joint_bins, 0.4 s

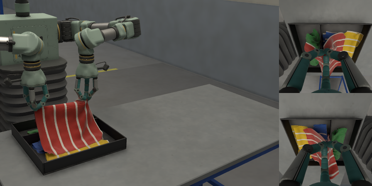R joints 102 31 -99 109 -113 101 76, 461 -118 169, 0 0 -100, -86 50 0, 0, tips 0 -4 146, 6 9 146, -8 1 140. L joints 100 29 -97 108 -115 103 76, 460 101 168, 0 0 -100, 87 50 0, 2, tips 0 4 146, 3 -9 146, -13 -5 144. Torso joints 395. Base. Camera 1600 -496 655, -75 57 -34, 59 80 4

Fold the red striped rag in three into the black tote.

126 129 128 136 126 127 136 41 128 128 128 128 128 128 128 128 128 126 130 128 136 126 127 135 43 128 128 128 128 128 128 128 128 128 128 128 128 128
